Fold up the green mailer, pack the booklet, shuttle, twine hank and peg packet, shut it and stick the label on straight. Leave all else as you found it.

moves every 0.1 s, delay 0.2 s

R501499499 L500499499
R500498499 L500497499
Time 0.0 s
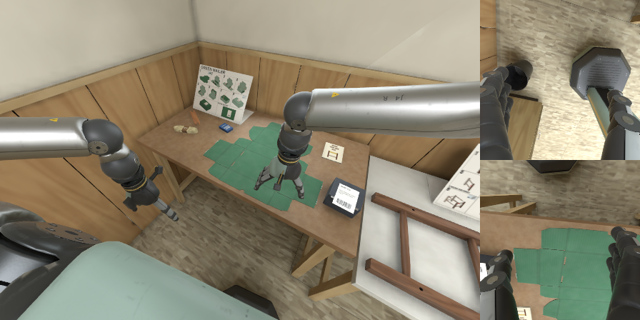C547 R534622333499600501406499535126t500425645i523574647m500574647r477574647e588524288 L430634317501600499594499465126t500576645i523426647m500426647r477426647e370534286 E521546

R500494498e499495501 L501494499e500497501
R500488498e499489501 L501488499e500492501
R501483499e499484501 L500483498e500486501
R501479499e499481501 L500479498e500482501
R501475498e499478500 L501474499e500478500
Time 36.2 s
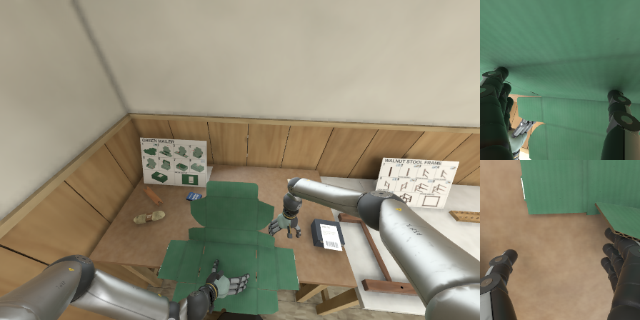C543 R555711339499599485400500506115t500432645i523565647m500565647r477565647e593595303 L491714301541571557414510550126t500576645i523426647m500426647r477426647e399619273 E500543

R493499471506500500500t500503500i500495500m500495500r500495500
R487499473507499500500t500503500i500495500m500495500r500495500 Lt500495501
R482499476507499499500t500504500i500495500m500495500r500495500
R477500478507500499500t500504500i500495500m500495500r500495500
R473500483507500500500t500504500i500495500m500495500r500495500e495506499
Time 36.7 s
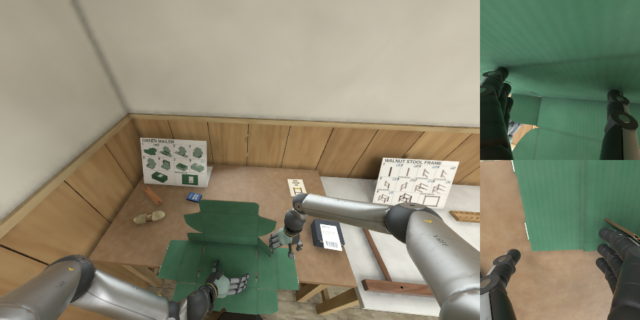C543 R551711324500600496400500506102t500437645i523556647m500557647r477557647e604597296 L491714302541571557414510550126t500576645i523426646m500426647r477426647e399619274 E500543

R470501490505500500500t500504500i500495500m500495500r500495500 Lt500494502
R469502498t500504500i500495500m500495500r500495500
R467503501t500505500i500495500m500495500r500495500
R467503501t500505500i500495500m500495500r500495500
R469503502t500505500i500495500m500495500r500495500
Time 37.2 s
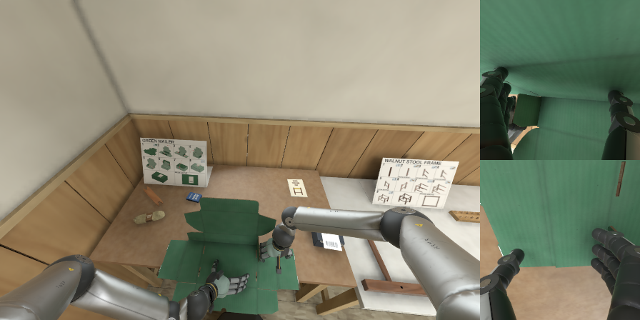C543 R537712318500600504400500506090t500442645i523548647m500550646r477549647e596602298 L491715302541571557414510549126t500576644i523426646m500426647r477426647e399619274 E500543

R472504503499500500500t500505500i500495500m500495500r500495500
R476503506498500500500t500506500i500495500m500495500r500495500 Lt500494503
R478501506t500506500i500495500m500495500r500495500 Li500504502
R478497502t500506500i500495500m500495500r500495500
R476493496t500505500i500495500m500495500r500495500
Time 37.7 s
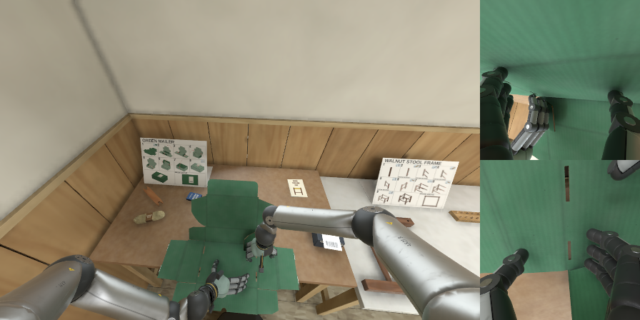C543 R522714320500600502400500506076t500449645i523541647m500542646r477539646e583605301 L491715302541571557414510549126t500576645i523426646m500426647r477426647e400619274 E500543

R474489493501500500500t500505500i500495500m500495500r500495500e482499506
R477488493t500504500i500495500m500495500r500495500
R492490500502502499500t500504500i500495500m500495500r500495500
R508491508503505499500t500505500i500495500m500495500r500495500
R517491512503506500500t500500499i500495500m500495500r500495500
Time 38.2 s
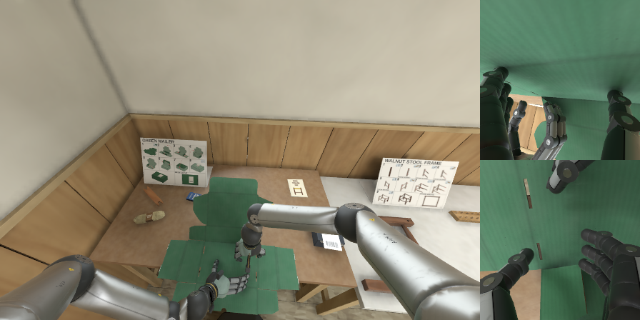C543 R510709318500600503400500506062t500456645i523534647m500535646r477532646e575605303 L491714302541571557414510549126t500576645i523426647m500426647r477426647e400619274 E500543

R517491513503506500500t500499500i500495500m500495500r500495500
R516492512503506499500i500495500m500495500r500495500
R515493511503505499500i500495500m500495500r500495500 Li500504501
R509495507502503500500i500495500m500495500r500495500
R503498503i500495500m500495500r500495500
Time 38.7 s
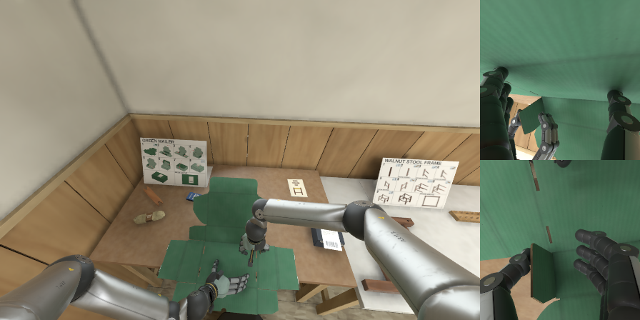C543 R518704324502600509401500517054t500457645i523527647m500528647r477524646e583602303 L491714302541571557414510549126t500576645i523426647m500426647r477426647e400619273 E500543

Ri500495500m500495500r500495500 Lt500494502
Ri500495500m500495500r500495500
Ri500495500m500495500r500495500 Li500505502
Ri500495500m500495500r500495500
Ri500495500m500495500r500495500
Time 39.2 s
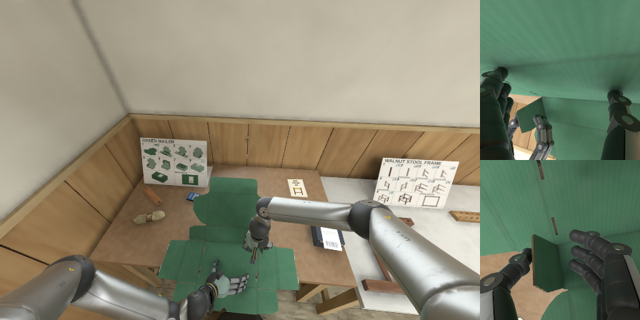C543 R519704325502599510402500519047t500456645i523520647m500521647r477517646e584602303 L491715302541571557414510549126t500576645i523426646m500426647r477426647e400619273 E500543

Ri500495500m500495500r500495500
Ri500495500m500495500r500495500
Ri500495500m500495500r500495500
Ri500495500m500495500r500495500
Ri500494500m500495500r500495500
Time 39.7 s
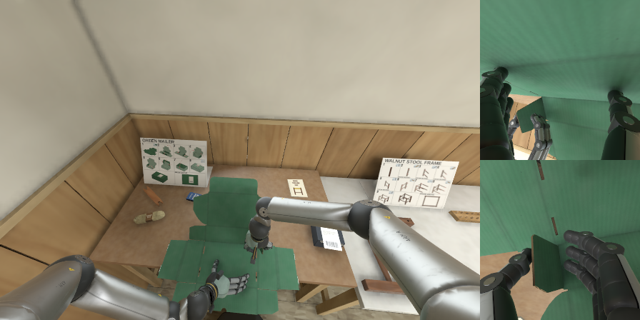C543 R519704325502599510402500519040t500456645i523513647m500514647r477510647e584602303 L491715302541571557414510549126t500576645i523426646m500426647r477426647e400619273 E500543

Ri500494500m500495500
Rm500495500
Ri500499500m500499500
Rt500505500i500498499m500499499r500498499 Lt500493503
Rt500501500i500499500m500498500r500499500 Li500506503
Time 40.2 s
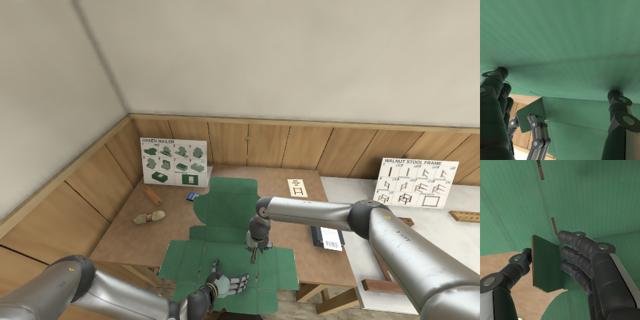C543 R519704325502599510402500519033t500456645i523505647m500507647r477505647e584602303 L491715302541571557414510549126t500576645i523426646m500426647r477426647e400619273 E500543

Rt500504500i500499500m500497500
Rt500505499
Rt500505500
Rt500505500
Rt500505500
Rt500505500
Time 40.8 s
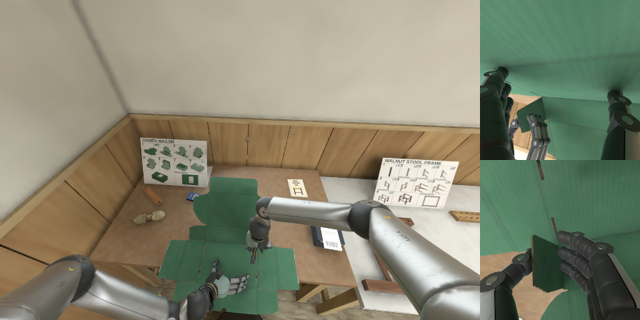C543 R519704325502599510402500519024t500463645i523504647m500504646r477504647e584602303 L491714302541571557414510550126t500576645i523426647m500426647r477426647e400619274 E500543

Rt500505500 Li500506502
Rt500505500
Rt500505500
Rt500505500
Rt500505500 Li500506502
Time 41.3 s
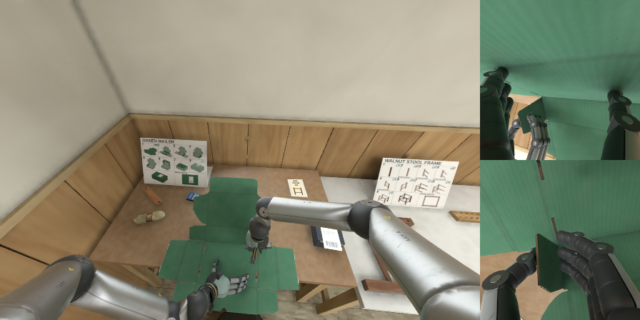C543 R519704325502599510402500519017t500469645i523504647m500504646r477504647e584602303 L491714302541571557414510550126t500576645i523426647m500426647r477426647e400619274 E500543

Rt500505500
Rt500505500
Rt500506500
Rt500506500 Li500506502
Rt500506500
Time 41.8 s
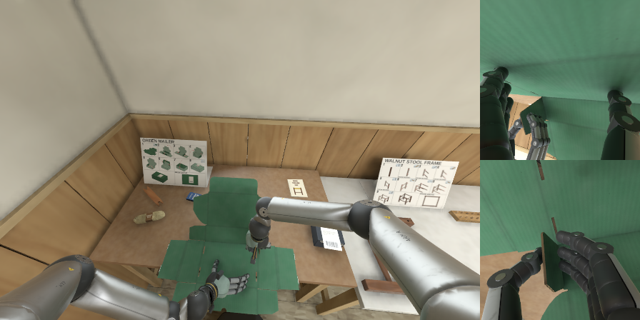C543 R519704325502599510402500519011t500475645i523504647m500504646r477504647e584602303 L491714302541571557414510550126t500576645i523426647m500426647r477426647e400619274 E500543

Rt500506500
Rt500506500
Rt500506500
Rt500502499i500499500 Li500506502
Rt500506497i500496498m500497498r500496498
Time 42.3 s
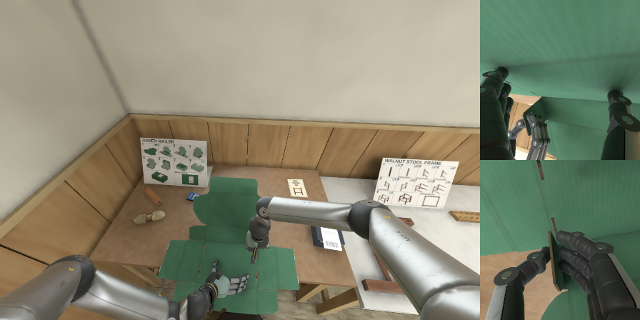C543 R519704325502599510402500519003t500483645i523504647m500504646r477504647e584602303 L491714302541571557414510550126t500576645i523426646m500426647r477426647e400619273 E500543

Rt500511495i500494497m500494497r500492496
Rt500513494i500493497m500493497r500491496
Rr500490496
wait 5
R501499499 Li500507502
hold
Lt500492503
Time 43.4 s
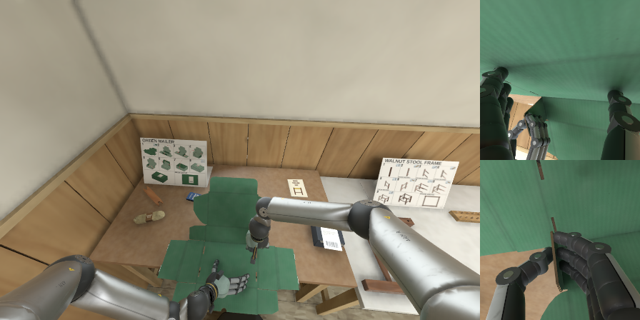C543 R519704325502599510402500519000t500486644i523500645m500502645r477503647e584602303 L491714302541571557414510550126t500576645i523426646m500426647r477426647e400619273 E500543

Li500507503
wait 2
R498502497499505500500
R495506492497511500500
R493509490496514501500t500511496r500490495 Li500507503
R493510490496515501500
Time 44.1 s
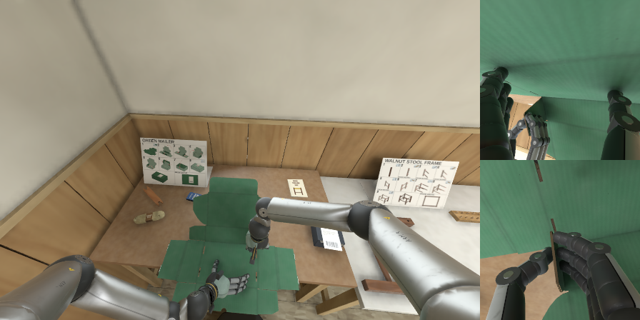C543 R518705324502600509403500526000t500486644i523500645m500502645r477503647e583603302 L491715302541571557414510550126t500576645i523426646m500426647r477426647e400619273 E500543

R494511492496516501500
R494513494495516502500
R496513495496514502500
R497513497497511501500 Lt500493502
R499514498498506501500
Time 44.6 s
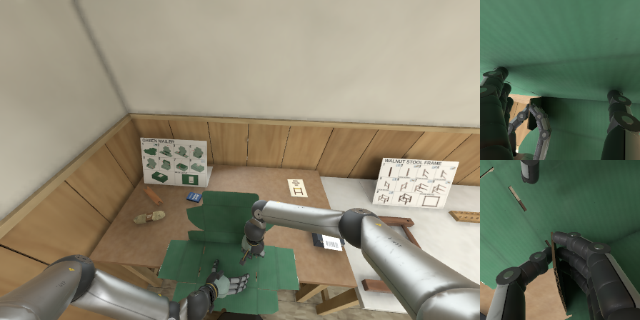C543 R515710320501600501413500550000t500485644i523500645m500502645r477503646e579609300 L491714302541571557414510550126t500576645i523426647m500426647r477426647e400619274 E500543

R501514499 Li500508503
R503512500 Lt500493503
R503508501500501500500i500495497
hold
hold
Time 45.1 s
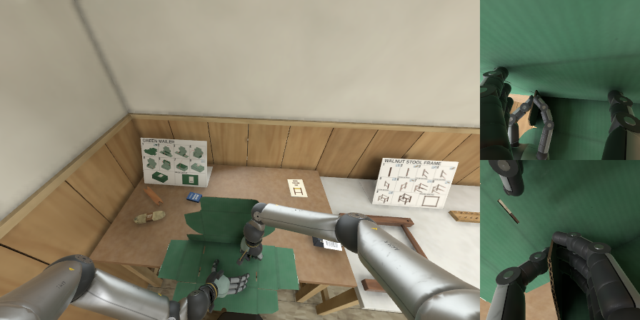C543 R514714320500600500416500554000t500486644i523500645m500501645r477502646e577610299 L491715302541571557414510550126t500576645i523426647m500426647r477426647e400619274 E500543

hold
R503508500 Lt500492503
R503509500 Li500507502
Rt500513495i500496499r500493498
hold
R503508500
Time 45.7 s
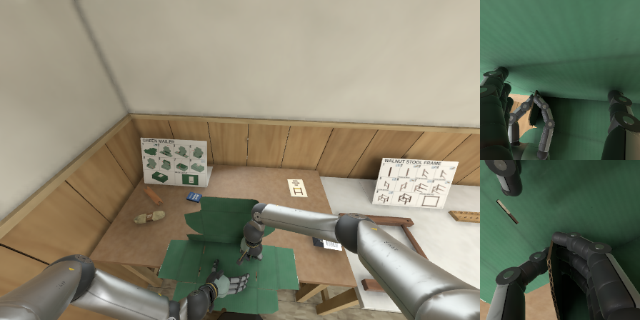C543 R514714320500600500416500555000t500486644i523499644m500501645r477502646e577611299 L491715302541571557414510550126t500576645i523426647m500426647r477426647e400619274 E500543

hold
hold
L496496499495502501500
R503508501 L494483497493504505500
R503508501 L493480494495508508500t500499501
R503508500 L491486490498511511500t500504499i500497499
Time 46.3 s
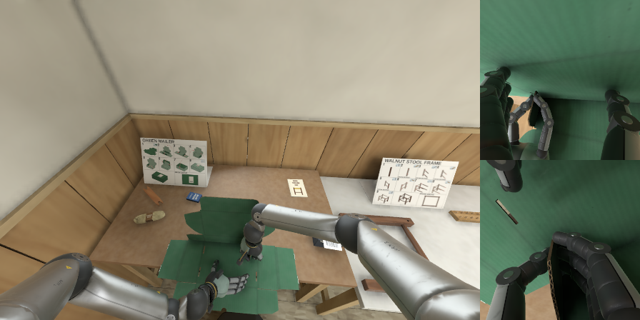C543 R514715319500600500416500554000t500486644i523500645m500501645r477503646e577611298 L490711301539575553414508551126t500570647i523431648m500426647r477426647e397615275 E500543

L490493487501513513500t500506498i500494498
R503508500 L490497487502514513500e494493503
L490498488502514513500e493496498
R503508500 L490499488502513513500e495496499
R503508500 L490499487502513513500
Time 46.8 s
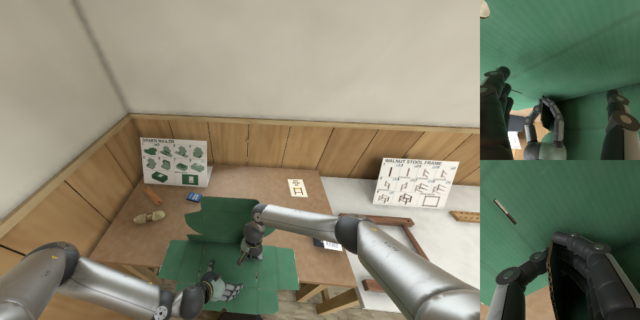C543 R514715319500600500416500555000t500486644i523500645m500501645r477503646e577611298 L484707295532583545429489570126t500575646i523427647m500426647r477426647e392610277 E500543

R503509499 L490499488502514513500e498498500
L491499488502514513500e497501496
R502508499 L490499487502513513500e499500499
R502508499 L490498487502513513500e501500501
L490499488503514513500e501502498
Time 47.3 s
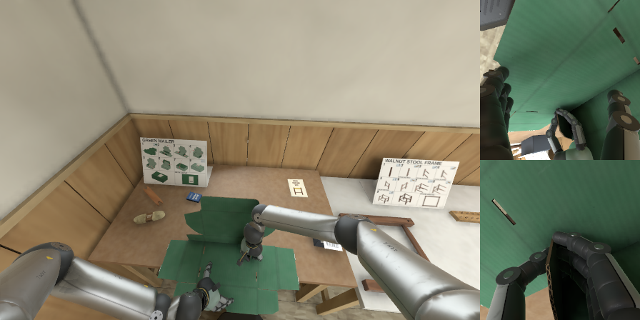C543 R514716319500600500416500555000t500486644i523500645m500501645r477503646e577611298 L478707288522588542454472584126t500576645i523427647m500426647r477426647e391609277 E500543

R503509499 L490500487503514514500e502504497
L490499487502513514500e503506497
L491500488502513513500e504507497
L491504489502513513500e507509497
L493512491502513513500e513511498
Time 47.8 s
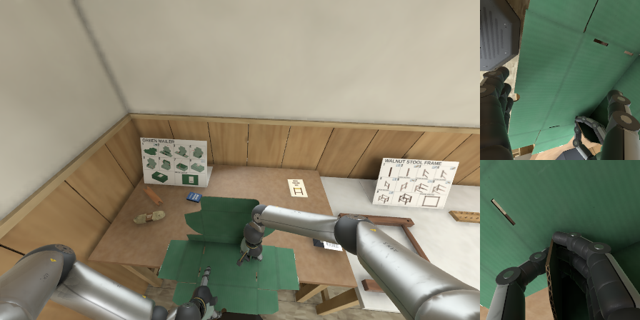C543 R514716320500600500416500555000t500486644i523500645m500501645r477502646e577611298 L472707281510590541485460590126t500576645i523427647m500426647r477426647e392611276 E500543

L495520494502512511500e516512500
L501527502502507507500e513514494
L505531510e508515487
L505523518
L504511523
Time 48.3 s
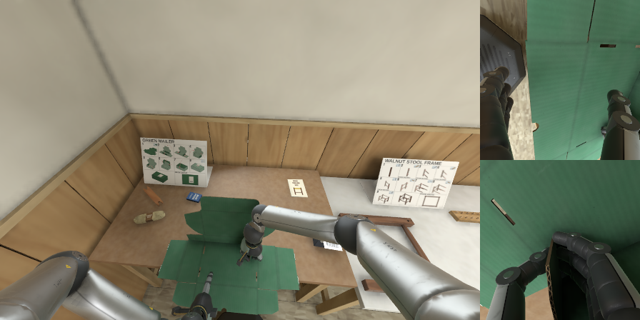C543 R514716320500600500416500554000t500486644i523500645m500501645r477502646e577611298 L470718281503590543506456590126t500576645i523427647m500426647r477426647e398618273 E500543

L502498523
L501489519501500500500
L502479513503500499500
L503472507503499499500
L503468506503499499500m500503501r500503502
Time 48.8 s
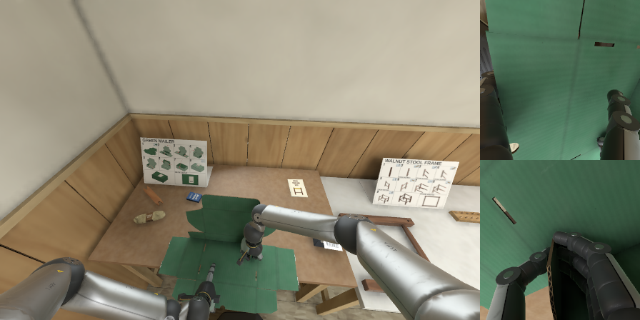C543 R514716320500600501416500555000t500486644i523501646m500502645r477502646e577611298 L471717290503589545507455589126t500576645i523425646m500424646r477423645e396616273 E500543

R503509496 L503468506503499500500r500504502
R503510495 L503469508503499500500
L503470510503499499500m500503502r500506503
R504510495 L503470513504499499500r500507503
L503473516504499500500m500504502
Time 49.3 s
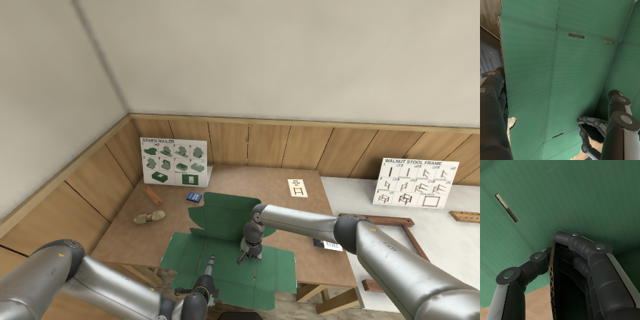C543 R514716320500600501417500555000t500486644i523502646m500502645r477502646e577611298 L472702293503587549507450587126t500576645i523426646m500425646r477423646e395609281 E500543

L503478520504499500500r500508502
L503483524506499499500
L504488526509500499500
L504493528512500499500r500506502e537487536
L503500526512499499500e532508514
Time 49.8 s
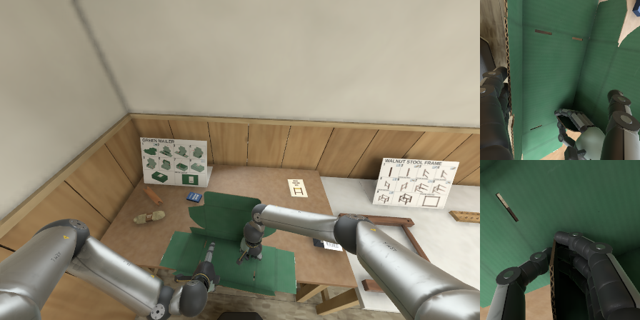C543 R514716321500600501417499555000t500487644i523502646m500502645r477501646e577611298 L473692304504581558506442581126t500576645i523426646m500426647r477425646e400601292 E500543

L501506521511499500500e524522497
L499509515510499500500m500502500e520520495
L499511511507500500500e512513495
L499514507505500500500e503512491
L499516505r500503502e500513488
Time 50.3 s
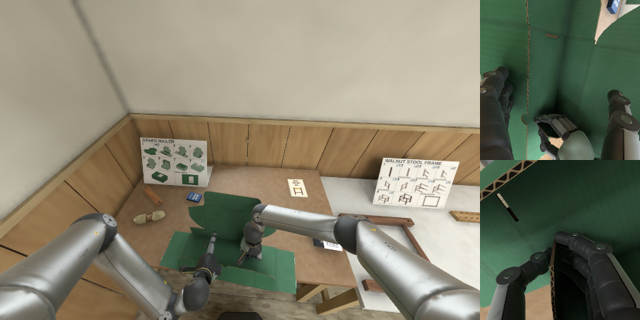C543 R514716321500600501417499555000t500487644i523502646m500502645r477502646e577611298 L473694314505571570505430571126t500576645i523426647m500428647r477429647e409607294 E500543

L500513504m500498499r500501501e499510490
Lr500498500e502507494
L499508505503499501500r500494499
R504511495 Lm500499500r500492498
Lr500490497
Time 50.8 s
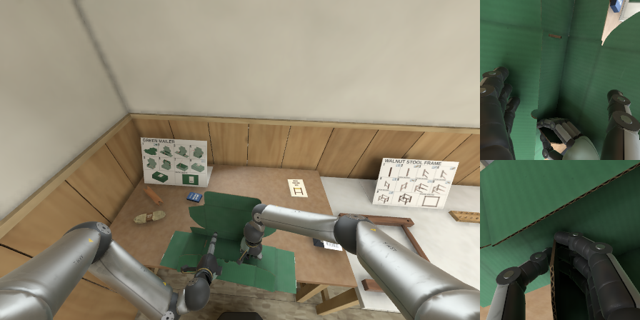C543 R514716321500600501417499555000t500487644i523502646m500502645r477502646e577611298 L473697314506571570505430571126t500576645i523426647m500427646r477435649e406609291 E500543

L500508506r500488496
L500511506r500487495e510511495
R504510495 L500513506r500485495e509512493
Lr500485495e511511496
Lr500486495
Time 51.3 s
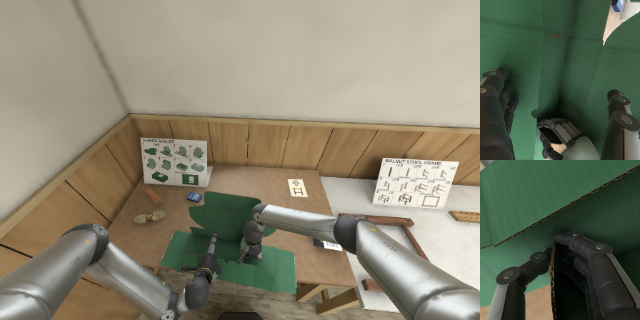C543 R514716321500600501417499555000t500487644i523502646m500502645r477502646e577611299 L474698315506572570504430571126t500576645i523426647m500426647r477431648e404610289 E500543

L498510506r500488495
R504511495 Lr500495497
L497504506504500502500
L496493508502504502500r500500499e489496497
L494484509499506501500r500506502e473489490
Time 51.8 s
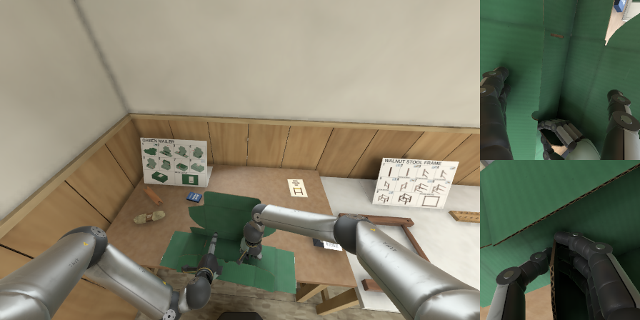C543 R514716321499600501416499555000t500487644i523502646m500502645r477502646e576611298 L473698315506572569505431572126t500576645i523426646m500425646r477417643e404610288 E500543

L493481504497504498500m500503502r500508504e466487484
L492484497494499496500m500504502r500507503e467489479
L490491489491493494500i500502501m500504502
L488497486491490492500
L488501485493488492500m500503501r500503501
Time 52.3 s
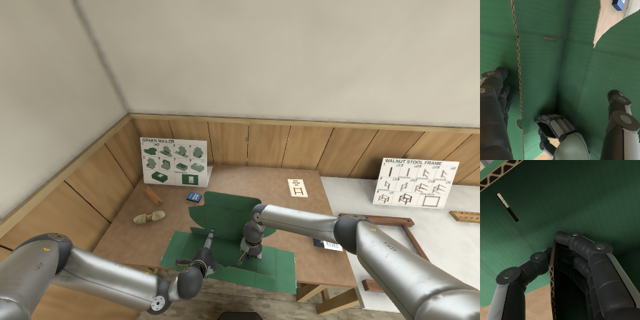C543 R514716320500600501416499555000t500487644i523502646m500502645r477501646e577611298 L469691314509579561503439579126t500576645i523426646m500425647r477424646e387604278 E500543

L489504486494488492500m500501500
L490505486495488493500m500499500
L485505487495488493500m500498499r500502501
L475504490494486493500i500499500
L466504493493485492500
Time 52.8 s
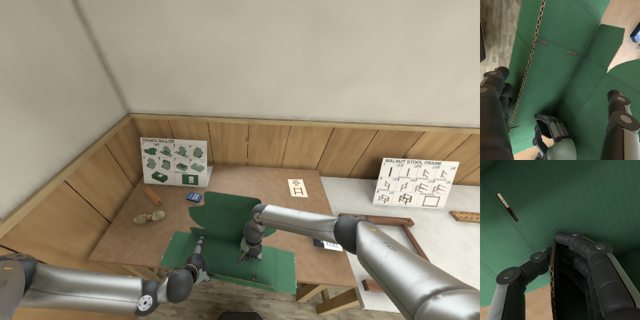C543 R514716320500600501416499555000t500487644i523502646m500502645r477501646e577611298 L462693306508584554476450583126t500576645i523427647m500426647r477426646e379603267 E500543

L460504494493485492500
R504510495501500498500 L459505494493484493500r500500501
R503510494507500494500 L464505494493484494500r500499500
R503510493512500491500 L470506494493484494500
R503509492514500490500 L475507495492483495500e493487497
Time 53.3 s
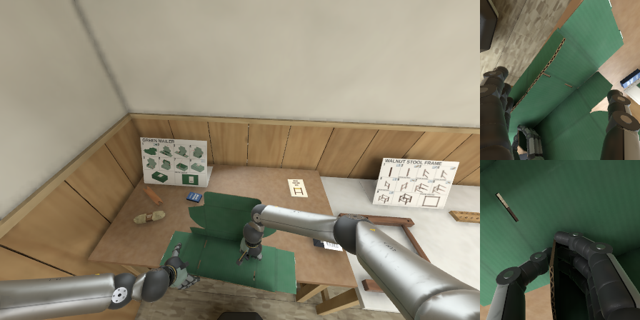C543 R514716320503600505417500555000t500486644i523502645m500502645r477502646e576611298 L442696303506589545447465577126t500576645i523425647m500426647r477426647e368593255 E500543

R503510492513500491500 L479508495492483495500e496491501
R504510493508499494500 L480508496492483495500
R506510494 L480509495492483496500
L480508495492483496500
L481509495492483496500r500501500
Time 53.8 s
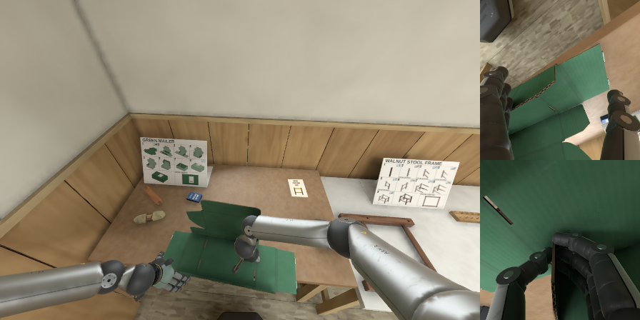C544 R513715320512597521417498556000t500485645i523500642m500501645r477501646e573614296 L430701299503594533422482560126t500576645i523425647m500426646r477425647e365588253 E500543

L482510495492483496500
L484512496492483496500
L488514496492483497500
L492516497492483499500
L494516498492484499500
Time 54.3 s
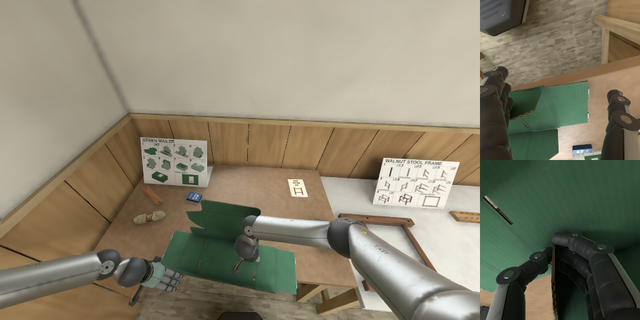C544 R513715320512597521417498556000t500485645i523500642m500501645r477501646e573613296 L420707297502598519406496534126t500576645i523425647m500426646r477426646e366588254 E500543

L496512505494487499500
L501506516497493500500
L508501525
L514499527499500501500
L518499525498500501500
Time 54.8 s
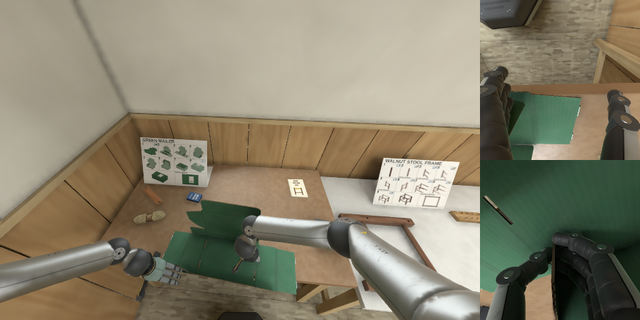C544 R513715320512597521417498556000t500485645i523500642m500501645r477501646e573613296 L419713302501599511401499517126t500576645i523425647m500426646r477426646e370593259 E500543

L521499522497500501500
L524500518497500501500e520511525
L527500514496500501500
L528500510495500501500
L530501506496499501500
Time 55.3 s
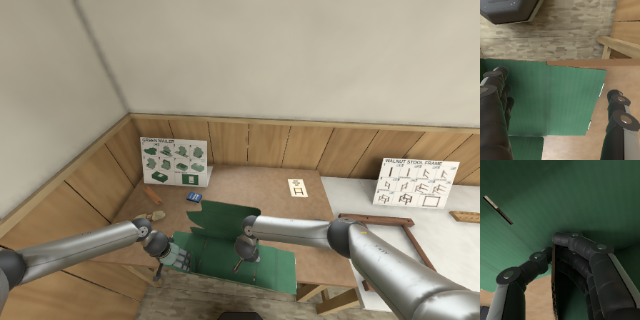C544 R513715320512597521417498556000t500485645i523500642m500501645r477501646e573613296 L430713313500600505402499517126t500576645i523425647m500426646r477427647e380600271 E500543

L530503502497499501500
L528503499
L525503495i500497498
L521502492i500496498
L516501492i500496498
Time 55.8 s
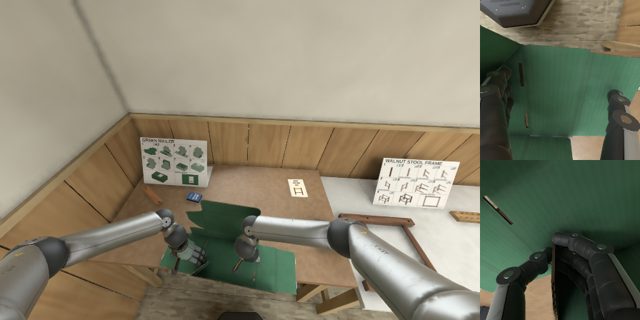C544 R513715319512597521417498556000t500485645i523500642m500501645r477501646e573613296 L445714314499600500401499517126t500576645i523429648m500426647r477427647e390606278 E500543

L509500495i500496498
hold
hold
hold
Li500498499
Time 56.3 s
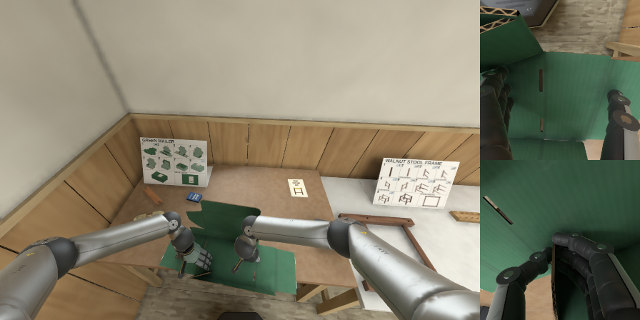C544 R513715319512597521417498556000t500485645i523500642m500501645r477501646e573614296 L449715312499600500401499517126t500576645i523425646m500426647r477427647e392608279 E500543

L501500500
hold
Li500499500
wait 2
L489496503500500499500i500500501
L476493507
L469493507501500499500i500501501
L469495504502500499500i500502500
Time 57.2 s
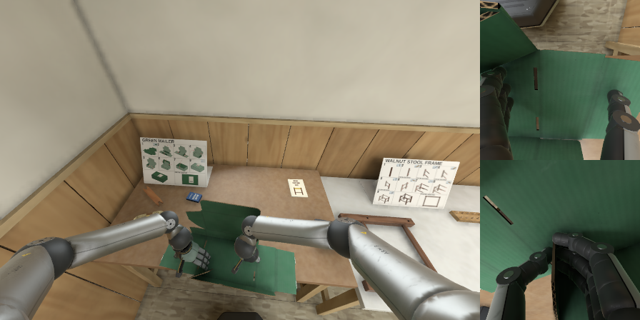C544 R513715319512597521417498556000t500485645i523500642m500501645r477501646e572614296 L443714314500600500401500516126t500576645i523424646m500426647r477427647e389605278 E500543

L470496506502500500500
L472495512
L473495521
L474497527
L475499532499500500500
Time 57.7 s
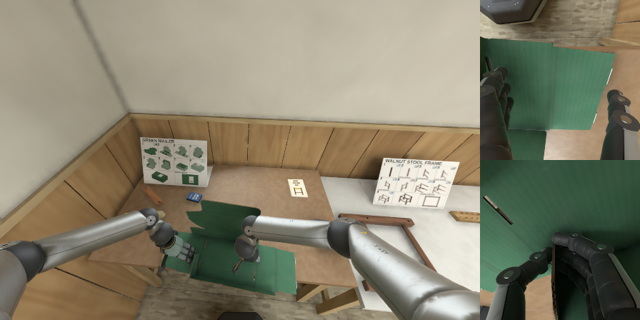C544 R513715320512597521417498556000t500485645i523500642m500501645r477501646e573614296 L427711320501600503401500517126t500576645i523426646m500426647r477427647e381599274 E500543

L477500537498500501500
L482498540501499502500e516497523
L489496541505499504500
L498493541509499506500
L506492540512499507500
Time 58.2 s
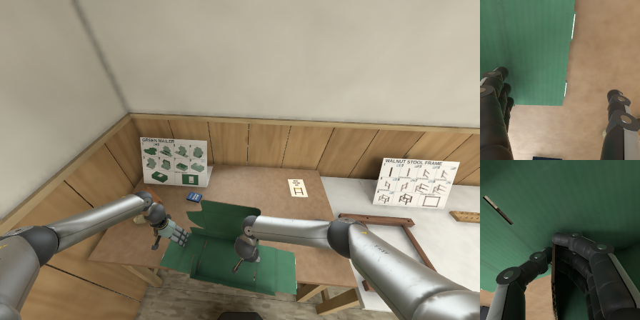C544 R513715319512597521417498556000t500485645i523500642m500501645r477500646e573613296 L416711340498600504401497516126t500576645i523426646m500426647r477427647e387598283 E500543

L509494538513499508500
L509499532511499507500
L506507519507500504500
L503513505503500502500
L504510493
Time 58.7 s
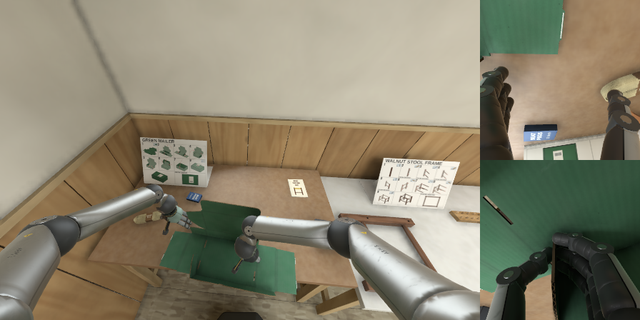C544 R513715319512597521417498556000t500485645i523500642m500501645r477500646e573613296 L418710359487597522402484513126t500576645i523426646m500426647r477427647e394600288 E500543

L507503486
L505502482500499501500
L501502482500498501500
L499502482500497501500i500501501
L497502481500497501500
